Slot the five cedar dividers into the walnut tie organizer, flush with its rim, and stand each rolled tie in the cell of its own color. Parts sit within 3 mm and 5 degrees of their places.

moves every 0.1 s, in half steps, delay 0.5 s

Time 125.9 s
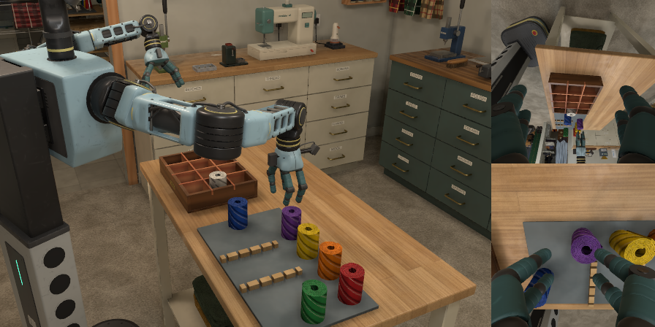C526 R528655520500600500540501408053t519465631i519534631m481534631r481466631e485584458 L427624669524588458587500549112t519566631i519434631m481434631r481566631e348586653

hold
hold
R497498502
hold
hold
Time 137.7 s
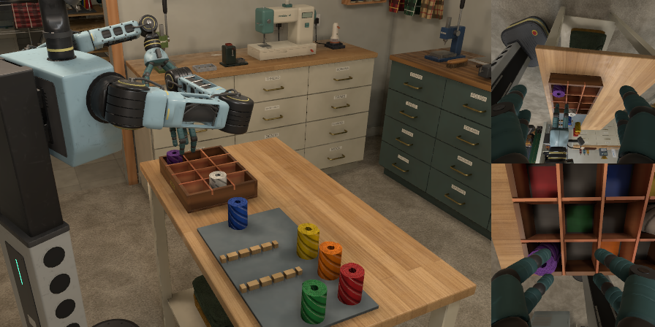C526 R458654594500600501540501408053t519465632i519534631m481535631r481466631e495603531 L427624669524588458587500549112t519566631i519434631m481434631r481566631e348586653

R607500366
R607500366
R606500367
R607500369
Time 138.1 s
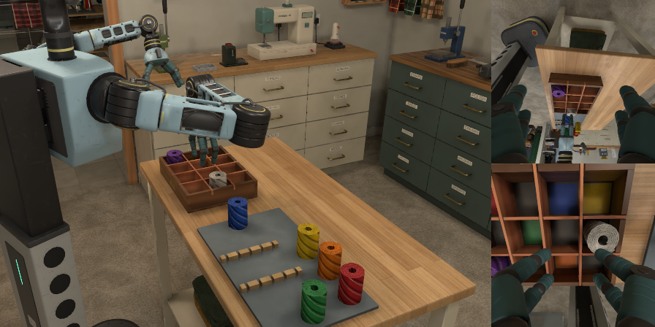C526 R473654576500600501540501408053t519465632i519534631m481535631r481466631e501600504 L427624669524588458587500549112t519566631i519434631m481434631r481566631e348586653

R607500369499498498500
R607500369
R605500370
R605500370
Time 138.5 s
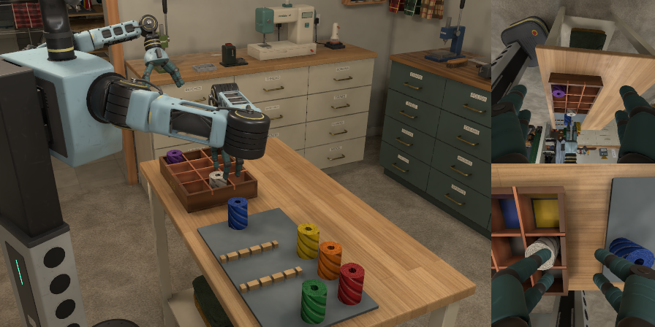C526 R491654554500600500540501408053t519465632i519534631m481535631r481466631e497594478 L427624669524588458587500549112t519566631i519434631m481434631r481566631e348586653

R605498370
R603498371
R601498375e472488475
R595500384e483498485
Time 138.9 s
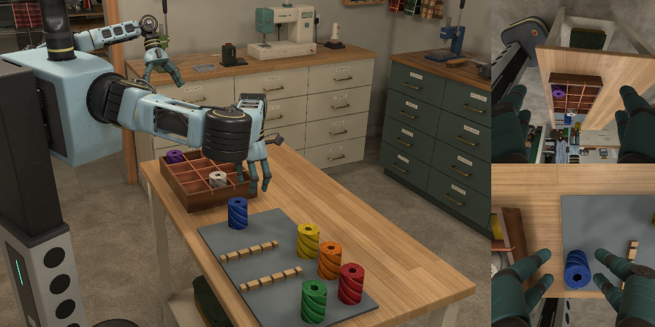C526 R509654532500600501541501409053t519465632i519534631m481535631r481466631e487586460 L427624669524588458587500549112t519566631i519434631m481434631r481566631e348586653

R577504404
R557506429
R533506458
hold
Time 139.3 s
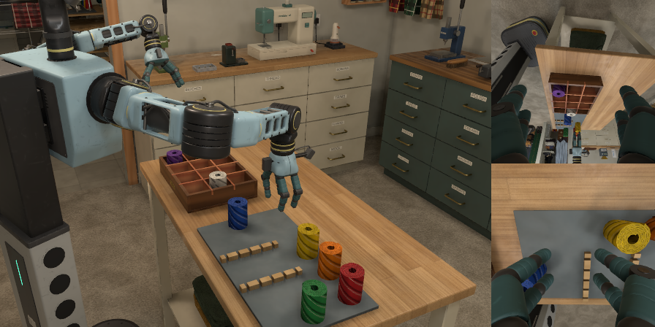C526 R526654511499600501541501409053t519465632i519534631m481535631r481466631e480582453 L427624669524588458587500549112t519566631i519434631m481434631r481566631e348586653

hold
hold
hold
hold
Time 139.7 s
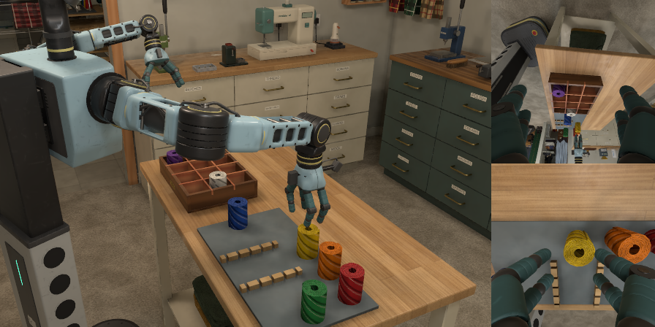C526 R538655497500600501541501409053t519465632i519534631m481535631r481466631e479582452 L427624669524588458587500549112t519566631i519434631m481434631r481566631e348586653

hold
R495498503
hold
hold
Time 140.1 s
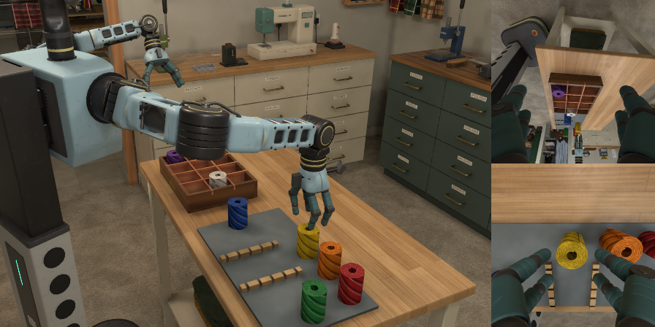C526 R538655496500600500541500409053t519465632i519534631m481535631r481466631e479582452 L427624669524588458587500549112t519566631i519434631m481434631r481566631e348586653

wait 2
R497514502t500498500i500502501m500502500r500498501
R497530502
R497546502i500502500r500498500
R498550501500502500500
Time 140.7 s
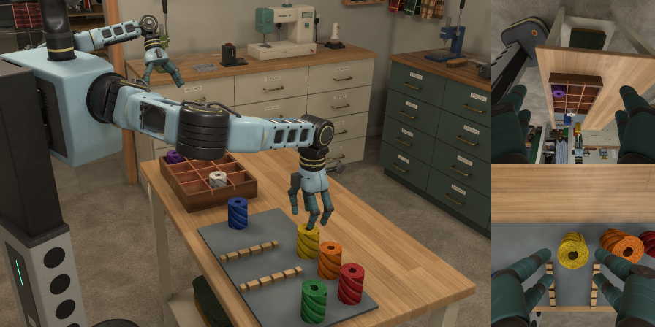C526 R538655497500600500541500409053t519465632i519534631m481535631r481466631e479582452 L427624669524588458587500549112t519566631i519434631m481434631r481566631e348586653

R498546501
R497538499
R497522499
R497510499
hold
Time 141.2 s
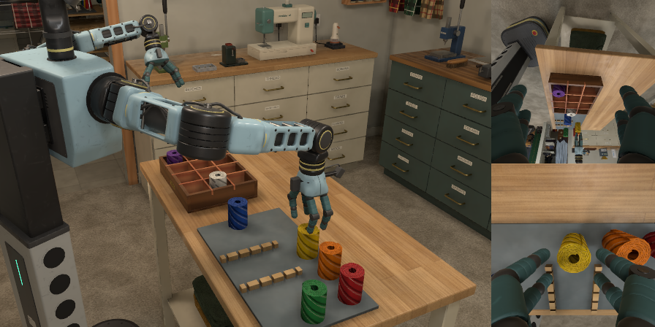C526 R538660497500600500541500409057t519463632i519536631m481536631r481464631e480583453 L427624669524588458587500549112t519566631i519434631m481434631r481566631e348586653

hold
hold
Rt500505500i500495500m500495500r500505500
hold
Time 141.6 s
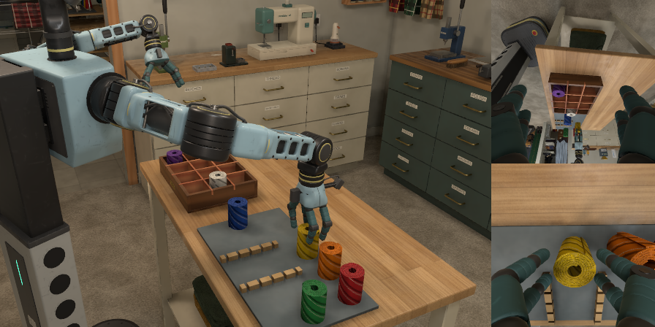C526 R538667497500600500540500408057t519463632i519537631m481537631r481463631e481583454 L427624669524588458587500549112t519566631i519434631m481434631r481566631e348586653

Rt500505500i500495500m500495500r500505500
Rt500505500i500495500m500495500r500505500
Rt500506500i500495500m500495500r500505500
Rt500506500i500495500m500495500r500505500
Rt500506500i500495500m500495500r500505500
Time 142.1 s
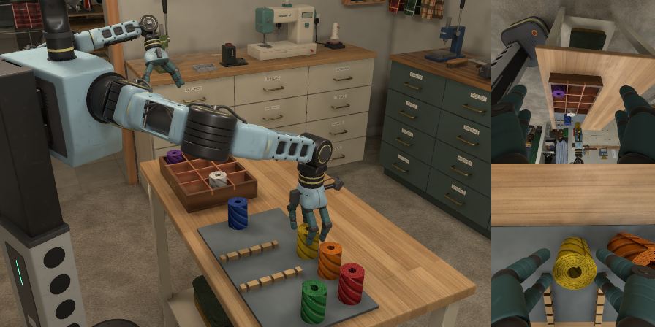C526 R538667497500600500540500408051t519467632i519534631m481534631r481466631e481584454 L427624669524588458587500549112t519566631i519434631m481434631r481566631e348586653

Rt500503499i500497500m500497499r500502500
Rt500506498i500491498m500490498r500509498
Rt500510497i500484496m500484496r500515496
R497490499t500512496i500482495m500482495r500517495
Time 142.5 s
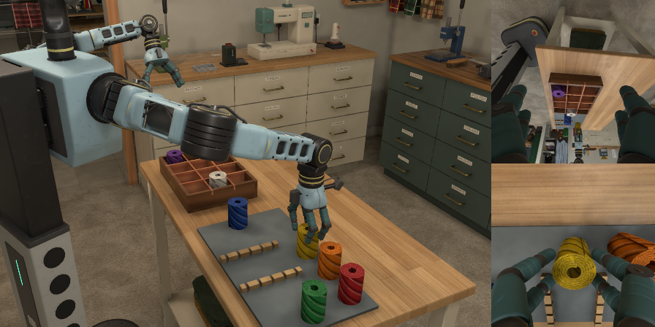C526 R538667497500600500540500408041t519472632i519530631m481529631r481471631e481583454 L427624669524588458587500549112t519566631i519434631m481434631r481566631e348586653

R497474499r500516496
R497450499t499507498i500488497m500488497r500510498
R497428499
R497420499
R497426499t500508498i500487497r500511497
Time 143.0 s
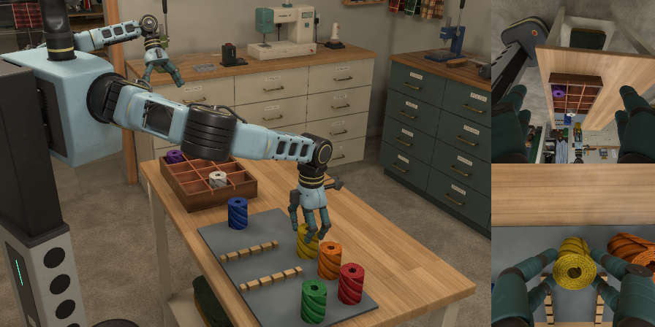C526 R538667497500600500540500408039t519474631i519529631m481528631r481473631e481583454 L427624669524588458587500549112t519566631i519434631m481434631r481566631e348586653

R498446501t500509498i500486497m500485496r500513497
Rt500511498i500484496m500484496r500515496
R497486499i500483496m500483496r500516496
hold
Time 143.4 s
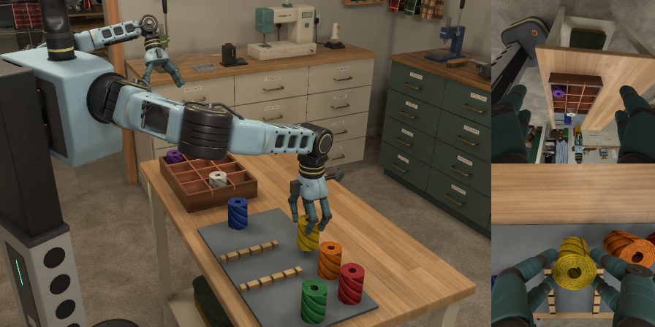C526 R538657497500600500540500408039t519473631i519529631m481528631r481473631e479582452 L427624669524588458587500549112t519566631i519434631m481434631r481566631e348586653

Rm500483495
R497498499
R498496501
R494480506
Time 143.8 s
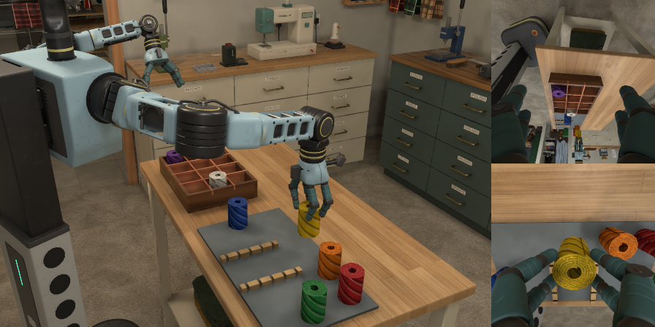C526 R538650497500600500540500408038t519474631i519529631m481528631r481473631e478581452 L427624669524588458587500549112t519566631i519434631m481434631r481566631e348586653

R487462517
R471452549
R455456583
R440472611
R432486628
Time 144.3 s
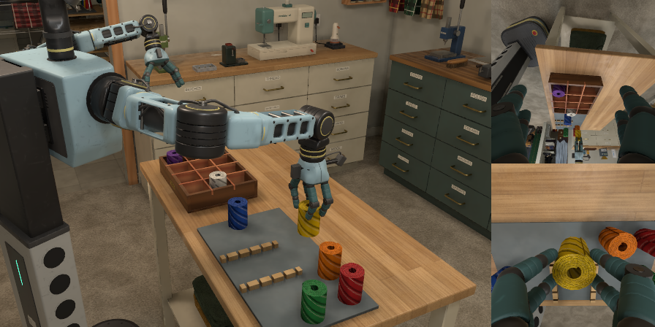C526 R538649498500600500540500408038t519474631i519528631m481527631r481473631e478581452 L427624669524588458587500549112t519566631i519434631m481434631r481566631e348586653

R427494636
R424498638500498500500
R424498638
R424498638e561538587
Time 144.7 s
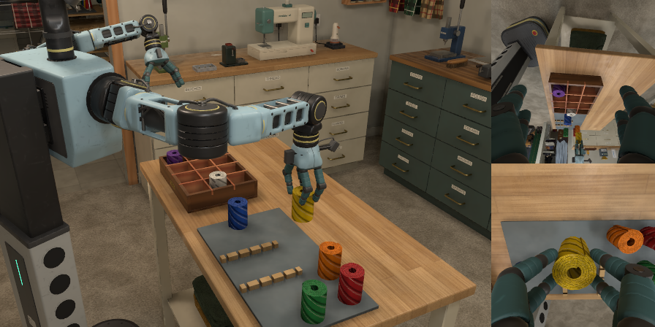C526 R532643509500600500540500408038t519474631i519528631m481527631r481473631e480581453 L427624669524588458587500549112t519566631i519434631m481434631r481566631e348586653

R425498637e559536602
R425498637e555528610
R425498637e548530621
R425498637e539528626
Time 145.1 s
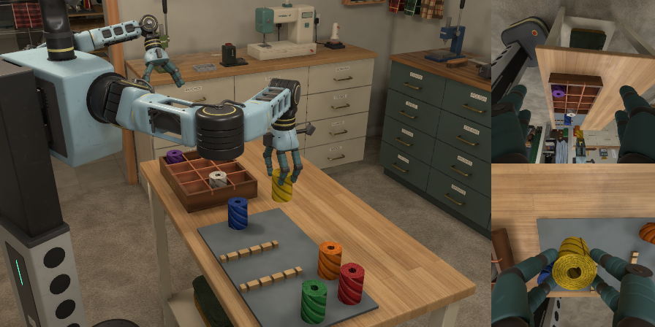C526 R520642532501600499541499409038t519474631i519528631m481527631r481473631e489586462 L427624669524588458587500549112t519566631i519434631m481434631r481566631e348586653

R427502631t499509498i500486497m500486497r500513497
R434510620t499510498i500484496m500484496r500515496
R448522590i500483496r500516496
R466530559t500511497m500483495
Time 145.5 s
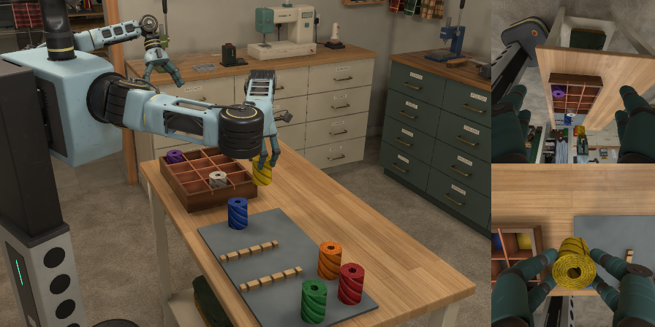C526 R508642555500600499541499409038t519474631i519528631m481527631r481473631e498592480 L427624669524588458587500549112t519566631i519434631m481434631r481566631e348586653

R482526528
hold
Rt499509498i500486496m500486496r500513496
Rt499507498i500488497m500489497r500511497
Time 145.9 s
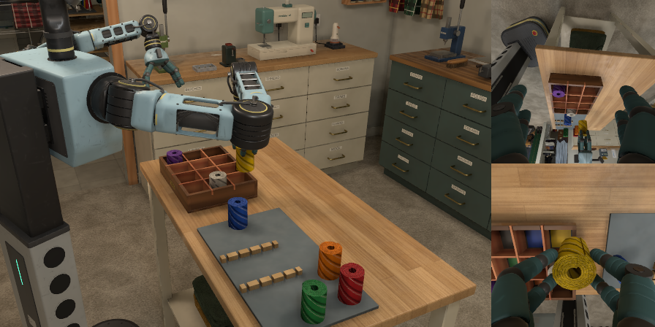C526 R497644576500600499541499409038t519474631i519528631m481528631r481473631e502596500 L427624669524588458587500549112t519566631i519434631m481434631r481566631e348586653

hold
Rm500488497
Rt500507499
hold
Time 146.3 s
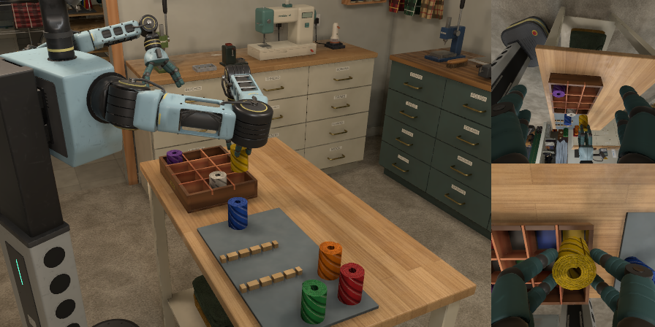C526 R495647579500600499541499409038t519474631i519528631m481527631r481473631e502598504 L427624669524588458587500549112t519566631i519434631m481434631r481566631e348586653

hold
hold
R500498496
hold
hold
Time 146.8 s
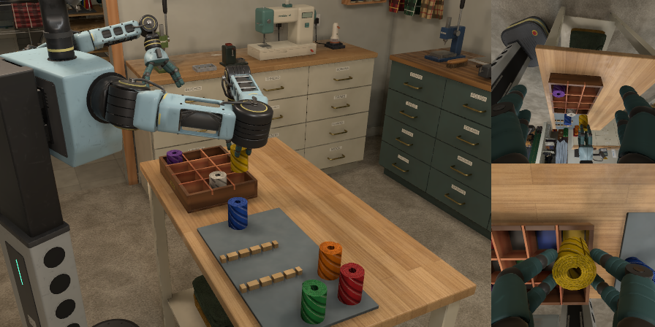C526 R495647579500600499541499409039t519473631i519528631m481528631r481473631e502598504 L427624669524588458587500549112t519566631i519434631m481434631r481566631e348586653

hold
R499520498
R499542498
R497568499
R500580500
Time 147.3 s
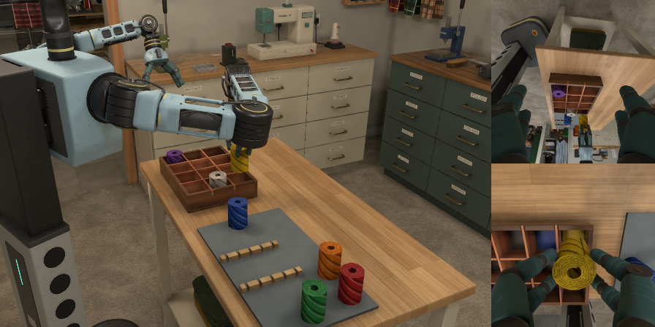C526 R496647579500600499541499409039t519473631i519528631m481528631r481472631e502598503 L427624669524588458587500549112t519566631i519434631m481434631r481566631e348586653

R499578498t500509498i500486497m500486497r500513497
R499564498t500511498i500484496m500484496r500515496
R498548497i500483496m500483496r500516496
R498534497
R499520498
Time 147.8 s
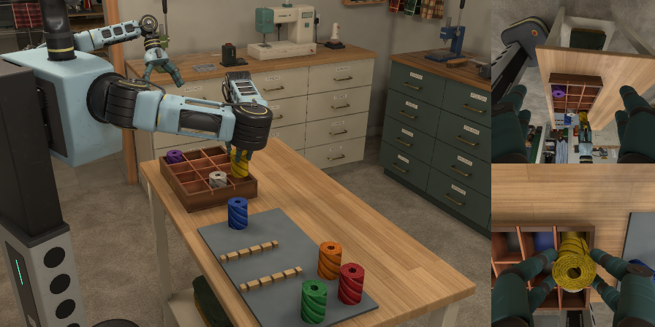C526 R495655579500600499541499409039t519473631i519528631m481528631r481472631e501601504 L427624669524588458587500549112t519566631i519434631m481434631r481566631e348586653

Rt499507498i500488497m500489497r500511497
R499502498
hold
hold
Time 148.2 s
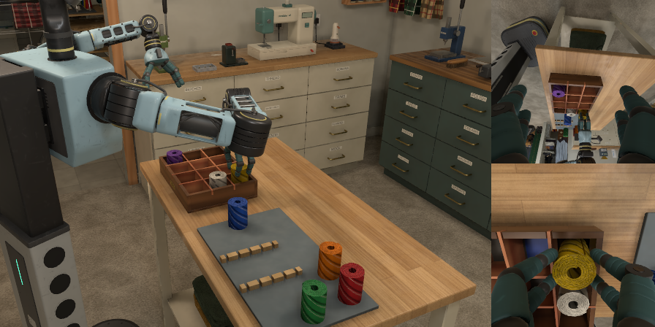C526 R496666579500600499541499409038t519474631i519528631m481527631r481473631e500604504 L427624669524588458587500549112t519566631i519434631m481434631r481566631e348586653

Rt500506499i500491498m500491498r500508498
Rt500502500i500497500m500497500r500503500
Rt500499500i500501500m500501500r500499500
Rt500497500i500503500m500503500r500497500
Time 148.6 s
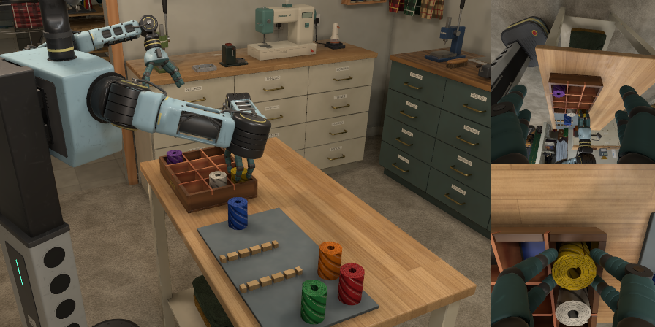C526 R496668579500600499541499409039t519473631i519528631m481528631r481472631e500605504 L427624669524588458587500549112t519566631i519434631m481434631r481566631e348586653

Rt500495500i500505500m500505500r500495500
Rt500493500i500506500m500506500r500494500
Ri500504500r500496500
Rt500497500i500502500m500502500
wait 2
R499476498
R500454496
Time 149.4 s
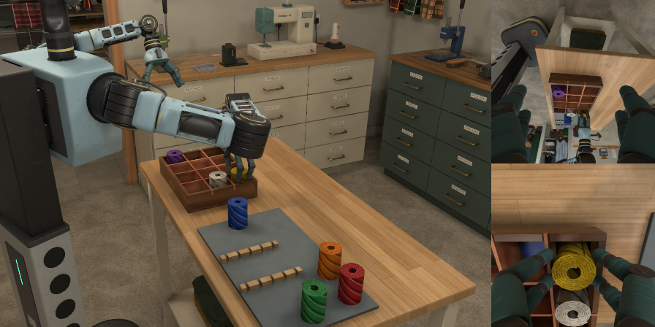C526 R496668579500600499541499409051t519467631i519534631m481533631r481467631e500605504 L427624669524588458587500549112t519566631i519434631m481434631r481566631e348586653

R500432481500506500500
R501428464500514500500
R501444450500532500500
R502464442500548500500
R500484441498558501500
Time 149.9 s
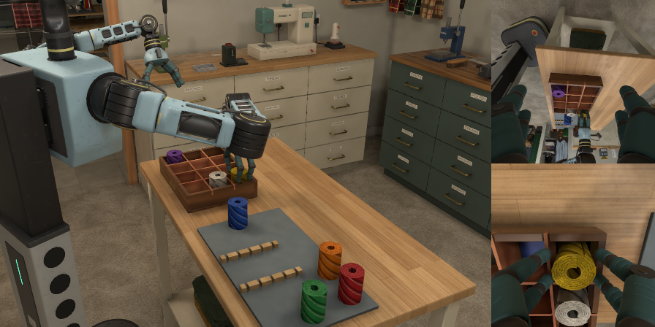C526 R496665579501600500541499409053t519465631i519535631m481534631r481466631e501604503 L427624669524588458587500549112t519566631i519434631m481434631r481566631e348586653

R500494441498562501500
R499498442499564503500
R499498442501564502500
R499498442500564500500
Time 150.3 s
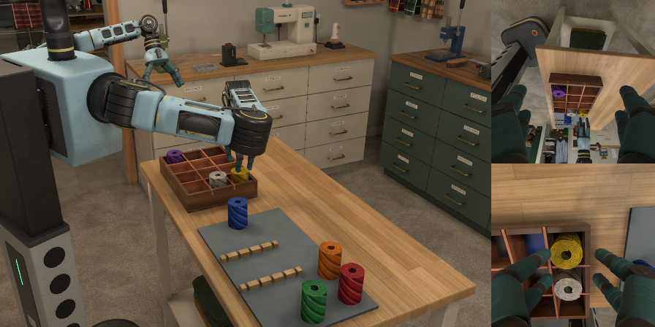C526 R496655574501600500531500405053t519465631i519535631m481534631r481466631e501600496 L427624669524588458587500549112t519566631i519434631m481434631r481566631e348586653

R499500442500564500500
R497500443498564501500
R497500443498564501500
R497500443498564501500
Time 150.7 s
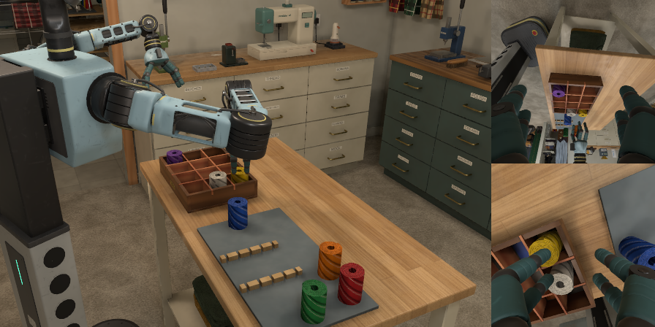C526 R496654564500600500495500400053t519465631i519535631m481534631r481466631e500598487 L427624669524588458587500549112t519566631i519434631m481434631r481566631e348586653

R496500441500564500500
R494500442500564500500
R494498442500564500500
R493500440498564501500
